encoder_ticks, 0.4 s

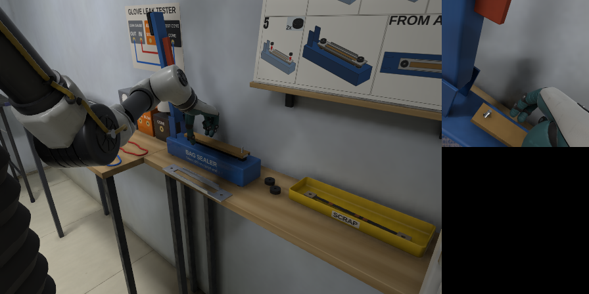R joints 23 6 71 -17 -59 42, 582 -340 87, 10 1 -99, 80 -60 8, 51, tips 15 13 124, 24 80 126, 6 80 125, -10 41 65, -21 39 59. Torso joints 454. Base. Camera -237 -477 424, 91 9 -41, 8 -100 -3
2314,2120,2853,1852,1381,2522,51,15,13,124,24,80,126,6,80,125,-10,41,65,-21,39,59,454,0,0,2048

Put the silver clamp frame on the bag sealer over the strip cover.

2319,2123,2893,1862,1338,2506,51,15,13,124,24,80,126,6,80,125,-10,40,65,-21,40,59,454,0,0,2048
